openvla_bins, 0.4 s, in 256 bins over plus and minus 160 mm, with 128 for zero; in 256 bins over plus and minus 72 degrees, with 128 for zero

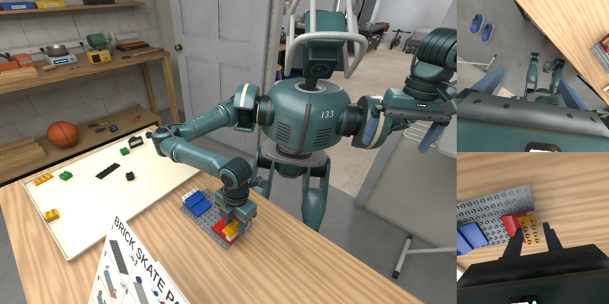R 19 217 659, 0 80 60, 73 40 -55, 41. L 394 -23 536, 0 80 60, -97 -15 21, 110. Base. Camera 626, 0 -80 -60

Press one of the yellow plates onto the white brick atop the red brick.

129 117 120 127 127 129 125 128 128 128 128 128 128 255 128 128 128
